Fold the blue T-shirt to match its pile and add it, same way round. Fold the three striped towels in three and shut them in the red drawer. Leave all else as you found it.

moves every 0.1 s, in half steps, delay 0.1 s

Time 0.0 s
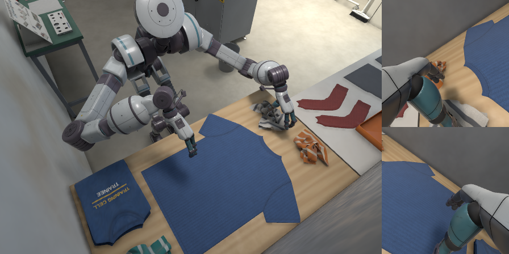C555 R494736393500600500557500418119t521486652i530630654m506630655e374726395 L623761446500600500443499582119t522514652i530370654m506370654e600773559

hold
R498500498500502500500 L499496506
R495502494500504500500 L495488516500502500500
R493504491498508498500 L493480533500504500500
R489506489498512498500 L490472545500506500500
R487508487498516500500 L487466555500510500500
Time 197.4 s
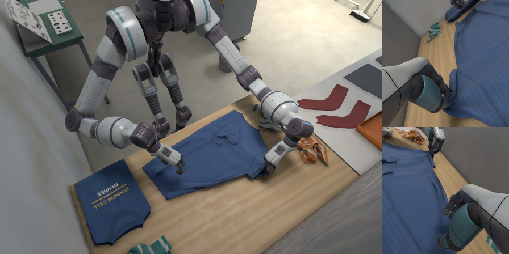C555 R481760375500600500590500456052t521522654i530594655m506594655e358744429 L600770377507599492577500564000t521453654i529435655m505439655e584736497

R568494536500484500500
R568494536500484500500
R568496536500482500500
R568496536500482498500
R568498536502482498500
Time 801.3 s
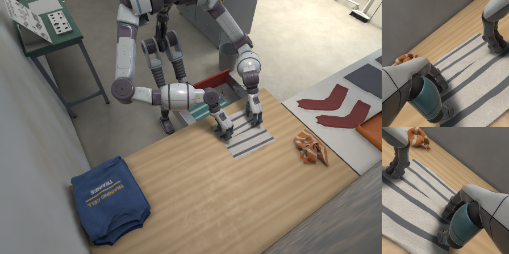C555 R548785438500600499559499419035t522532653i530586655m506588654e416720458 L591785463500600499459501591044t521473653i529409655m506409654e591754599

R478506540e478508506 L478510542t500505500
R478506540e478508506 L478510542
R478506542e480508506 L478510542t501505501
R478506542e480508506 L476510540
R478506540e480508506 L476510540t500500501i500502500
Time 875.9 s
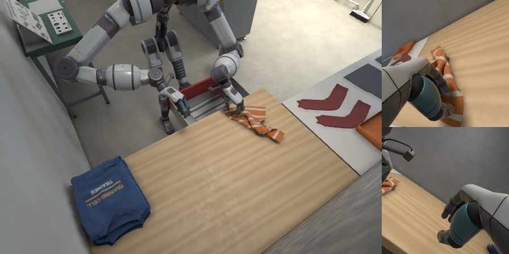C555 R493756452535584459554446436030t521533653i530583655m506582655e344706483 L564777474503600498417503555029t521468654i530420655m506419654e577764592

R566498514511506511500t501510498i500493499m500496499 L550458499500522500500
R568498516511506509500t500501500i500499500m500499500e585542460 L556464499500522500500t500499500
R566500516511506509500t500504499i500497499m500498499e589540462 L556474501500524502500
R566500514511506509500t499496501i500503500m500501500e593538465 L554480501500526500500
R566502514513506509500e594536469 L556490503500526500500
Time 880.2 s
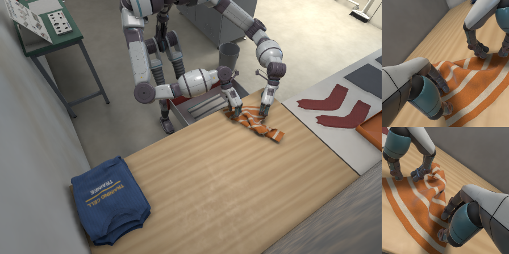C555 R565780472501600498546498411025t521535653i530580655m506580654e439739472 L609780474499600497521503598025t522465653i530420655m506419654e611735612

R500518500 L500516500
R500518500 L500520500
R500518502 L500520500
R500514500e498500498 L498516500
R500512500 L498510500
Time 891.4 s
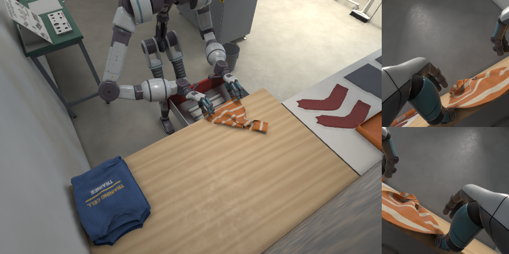C555 R528781471549559436536419453056t521520653i530596655m506596654e382749488 L574780502535559427475581553056t521480653i530404655m506404654e533773668

R500498498 L500498498
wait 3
Rt500499500
hold
Rt500500499i500496500m500497500 Lt500496500i500504500m500503500
R500498500t500501500i500495500m500495500 L500498500t500495500i500505500m500504500
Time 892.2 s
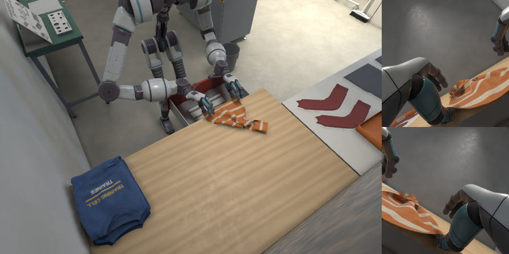C555 R528780471549559436536419453057t521519653i530596655m506596654e382748487 L574780501535559427475581553056t521480653i530404655m506404654e534773668

Rt500501500i500495500 L502498498t500495500i500505500m500504500
R502498498i500495500m500495500 L502496498t500496500i500505500m500504500
R502498498i500495500m500495500 Lt500496500i500505500m500504500
Ri500494500m500495500 Lt500496500i500505500m500504500
Ri500494500m500495500 Lt500496500i500505500m500504500
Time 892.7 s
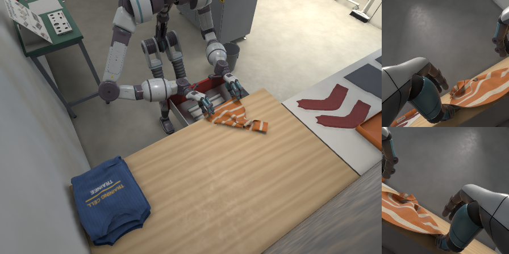C555 R528780471549559436536419453049t521520653i530589655m506589654e382748487 L574779501535559427475581553043t522474653i530412655m506410654e535772668

Ri500494500m500495500 Lt500496500i500505500m500504500
Ri500494500m500495500 Lt500496500i500505500m500504500
Ri500494500m500495500 Lt499496500i500505500m500504501
Ri500494500m500495500 Lt499495500i500505500m500504501
Ri500494500m500495500 Lt500495500i500506500m500505500
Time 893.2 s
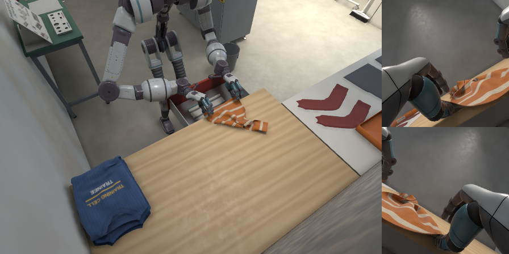C555 R528780471549559436536419453040t521520653i530579655m506581654e382748487 L574779501535559427475581553030t522468653i530419655m506416654e535772668

Ri500494500m500495500 Lt500495500i500506500m500506500
Ri500494500m500495500 Lt500495500i500506500m500506500
Ri500494500m500495500 Lt500495500i500506500m500505500
Ri500494500m500495500 Lt500495500i500506500m499506500
Ri500493500m500495500 Lt500495500i500506500m499506500
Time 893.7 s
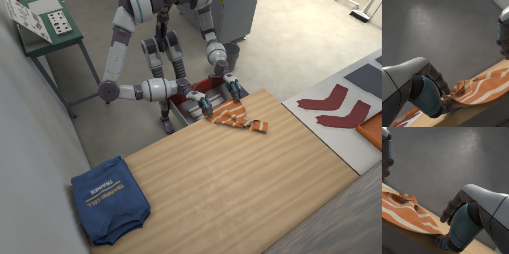C555 R528780471549559436536419453032t521520653i530570655m506573654e382748487 L574779501535559427475581553014t521461653i530428655m506424655e535772668

Ri500493499m500495500 Lt500495500i500506500m500506500
Ri500494499m500495500 Lt500495500i500507500m500506500
Ri500496499m500495500 Lt500495500i500506499m500506500
Rm500495500 Lt500494500m500506500
Rm500495500 Lt500493499m500506499
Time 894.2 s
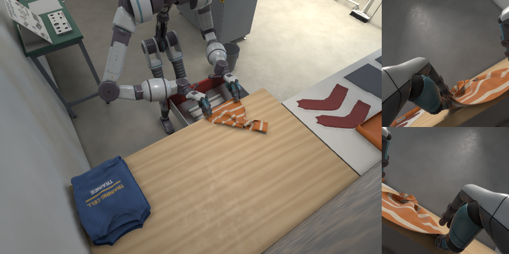C555 R528780471549559436536419453024t521520653i530561655m506566655e382748487 L574779501535559427475581553000t522455654i530436655m506433655e535772668

Rt500514499i500496498m500498499 Lt501491497i500507497m500503498
Rt501524497i499490496m500496497 Lt502479493i499514495m501506497
Rt502533493i499485493m500493496 Lt504470488i498521491m501507496
Rt502525495i499491496m500495498 Lt504469487i498523490m501507496
Rt501518497i501499500
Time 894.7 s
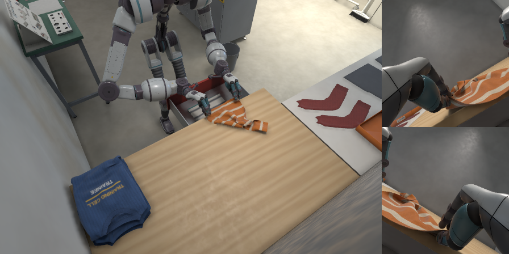C555 R528780472549559436536420453005t521529653i529551650m506558652e382748487 L574779501535559427475581553000t520451653i531437655m506441653e535772668

Rt502514497i501497499m500499501 Li495518492
Rt502514497i500495498m500498500 Lm500506497
Rt502514496i499493497
Rt503515496i500492497 L500500500
Rt503516495m501498499
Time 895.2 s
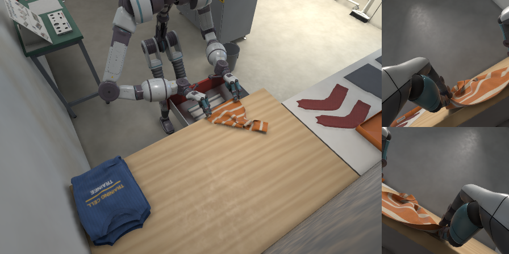C555 R528780471549559436536419453000t520539652i529555652m506556652e382748487 L574779501535559427475581553000t519449653i533440654m506441652e535772668

Rt503517495i500491496
Rt503517495
Rt503518494i499490495m500497498
Rt503519494i499489495
Rt503520494m500496498
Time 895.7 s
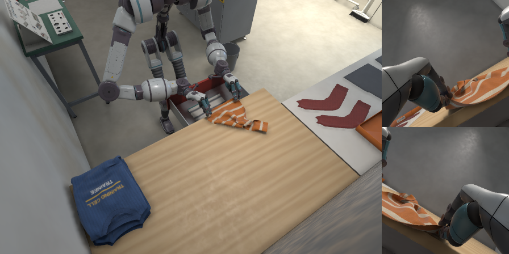C555 R528780471549559436536419453000t521540652i530555652m507556652e382748487 L574779501535559427475581553000t519449653i532440654m505441652e535772668

Rt503520493
Rt503520493
Rt503521492
Ri494490495
Rm501496498
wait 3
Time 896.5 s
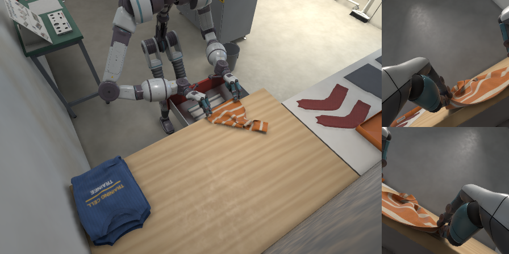C555 R528780471549559436536419453000t521542651i534554652m506555652e382748487 L574779501535559427475581553000t519449652i532440654m505441653e535772668

Rm500496497
hold
hold
hold
hold
hold
hold
hold
hold
hold
hold
hold
hold
hold
hold
hold
hold
hold
hold
hold
hold
hold
hold
hold
hold
hold
hold
hold
hold
hold
hold
hold
hold
hold
hold
hold
hold
hold
hold
hold
hold
hold
hold
hold
Lt506473489
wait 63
R500488500500498502500 L504488498
R500476498502498502500 L505476493502502502500e564484500
R501460494504498502500 L509462489504502502500e598472497
R505450491504498504500 L515454487506502501500
R507440489504498504500 L515444485506502503500
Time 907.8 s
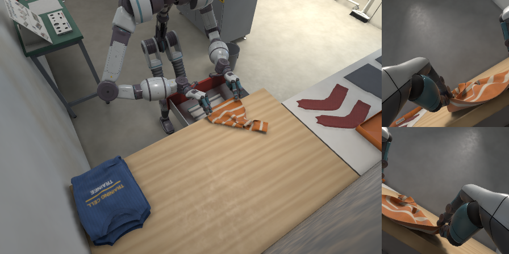C555 R528775470549560437537420453000t521543651i534554652m506555652e381746485 L575775500534560427475580554000t519448653i532440654m505441653e546770667

R509438487504498504500e504476474 L514440481
R510434481504500502500e509474469 L514436479504500502500
R514434477504500502500e513474471 L514436477506500501500
R516436474504500504500e514474473 L514436477506500501500
R518438472e516474472 L516436476504500502500
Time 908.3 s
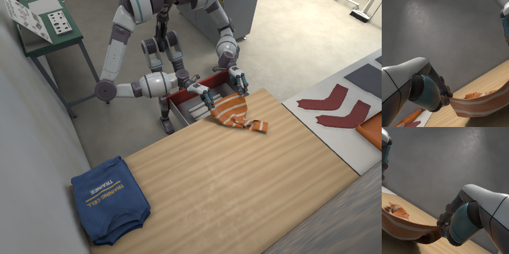C555 R531759466548564440539423450000t521543651i534554652m506555652e383739479 L579759494532564430474577558000t519448652i532440654m505441653e571762661

R518438472502500504500e518474472 L516438474504500504500
R518438472504500504500e519472470 L518436472
R517438470e519470470 L518438472504500502500
R517440470502500502500e520470472 L518442472504500502500
R519438470502500502500e522470474 L519438470
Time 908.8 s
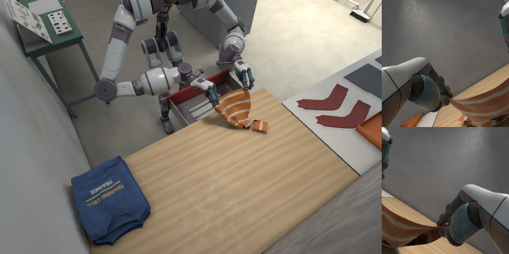C555 R535743459546567442542426448000t521543651i534554652m506555652e388732471 L583743487531567432472574561000t519448652i533440654m505441653e587755649

R519438470504500502500e522470474 L519440468502500502500
R519442468e522470474 L521442468504500502500
R521442466502500502500e522468474 L521442468
R521442466502500502500e524468476 L521442466502500502500
R521442466502500502500e524466476 L523442466502500502500
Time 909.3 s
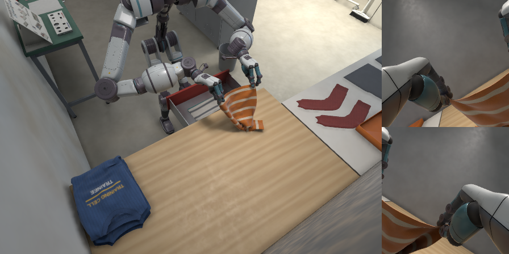C555 R541728450545569443543428446000t521543651i534554652m506555652e393724464 L588728479530569434471572563000t519448652i533440654m505441653e598748635

R521446464502500502500e522466476 L523444464504500502500
R523444462502500502500 L523444464
R523444462502500502500 L523446464502500502500
R523446462502500502500 L523446462502500502500
R523446462e524464480 L525446462
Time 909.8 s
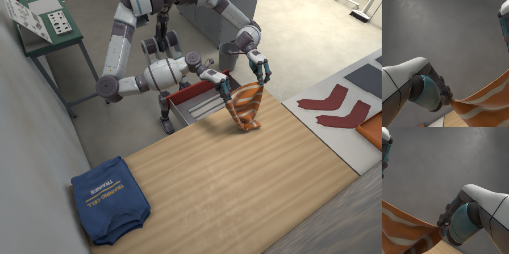C555 R547713441543571445545430444000t521543651i535554652m506555652e400716458 L594713469529571436470570565000t519448652i533440654m505440653e606741620

R525448462502500500500e524462480 L525448462502500500500
R525448462502500502500 L525448462
R524448460502500502500 L525446462502500502500e519464448
R524448460 L524450460502500502500
R524448460502500500500 L526448459
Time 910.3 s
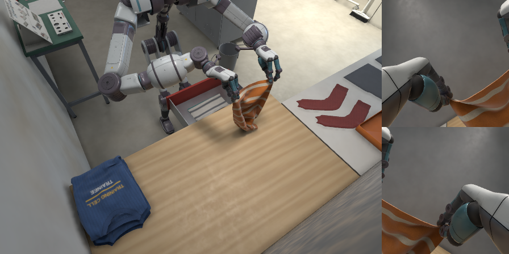C555 R553699430542573446546432443000t521543651i535554652m506555652e407706453 L600699459528573438470568566000t519448652i533440654m505440653e611734606

R524452460 L526452457502500502500
R526452457502498502500e525464486 L528452457
R528454453e527460487 L528454455502500500500
R528456453502500500500e529466489 L528458455502500500500
R530460453502500500500e531472491 L530460453
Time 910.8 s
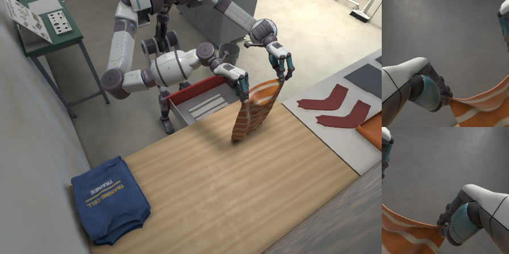C555 R560687419541575448547433442000t521543651i535554652m506555652e414698450 L607687447528575440469566568000t519448652i533440654m505440653e614725592

R529466449502500502500e531474493 L531466449502500502500
R531468445e531472493 L531466447
R531472445502500500500 L531470447
R531478445502500502500 L531480445502500502500
R531476445 L533476445
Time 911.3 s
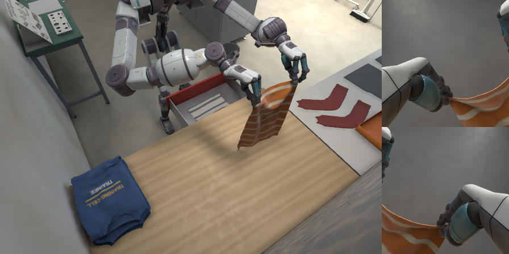C555 R568678405540576449548435440000t521543651i535554652m506555652e423690448 L615678434527576441469565570000t519448652i533440654m505440653e614717578

R529480447502500500500 L531480447502500500500e494468456
R526490453502500500500 L528486453e495472462
R521488462500500500500 L521488464500498500500e495480470
R514496475 L514496475
R507498487 L507496487
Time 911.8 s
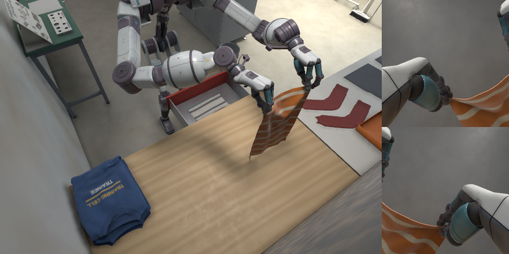C555 R575674392539578451549437439000t521543651i535554652m506555652e432685447 L623674421526578443468563571000t519448652i533440654m505440653e612710567

R502498496 L504498496
L500500500500500500500
hold
hold
hold
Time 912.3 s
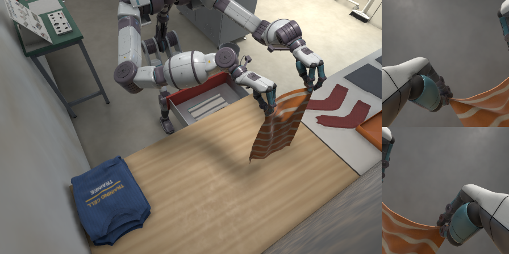C555 R576673391539578451548437439000t521543651i535554652m506555652e433685447 L624673419526578443468563571000t519448652i533440654m505440653e612709565

hold
hold
L500500502
hold
hold
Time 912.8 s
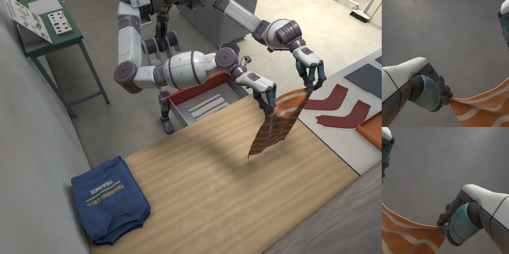C555 R576673390539578451548437439000t521543651i535554652m506555652e433685447 L624673419526578443468563571000t519448652i533440654m505440653e612709565

hold
hold
hold
hold
hold
